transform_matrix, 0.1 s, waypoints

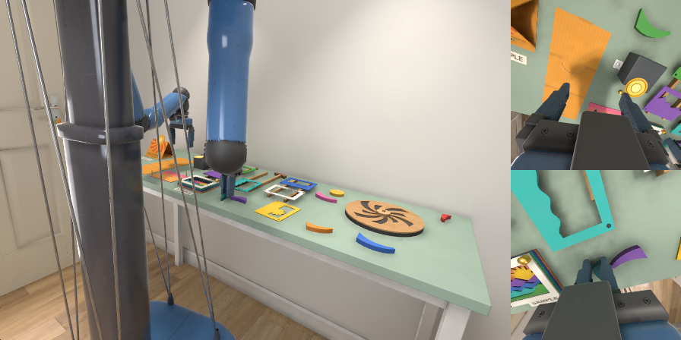R 267 -125 18, 0 0 -100, -32 -95 0, 19. L 504 251 114, 0 0 -100, 0 -100 0, 94. Base. Camera -563 -552 379, 89 35 -28, 38 -92 6
right matrix: 0.947 -0.321 -0.001 0.267 -0.321 -0.947 -0.001 -0.125 0.000 0.001 -1.000 0.018; gripper: 0.019
left matrix: 1.000 0.000 0.000 0.504 0.000 -1.000 0.000 0.251 0.000 0.000 -1.000 0.114; gripper: 0.094
base: 0.000 0.000 0.000

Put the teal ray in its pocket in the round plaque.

right matrix: 0.949 -0.316 -0.006 0.267 -0.316 -0.949 -0.002 -0.125 -0.005 0.003 -1.000 0.018; gripper: 0.015
left matrix: 1.000 0.000 0.000 0.504 0.000 -1.000 0.000 0.251 0.000 0.000 -1.000 0.113
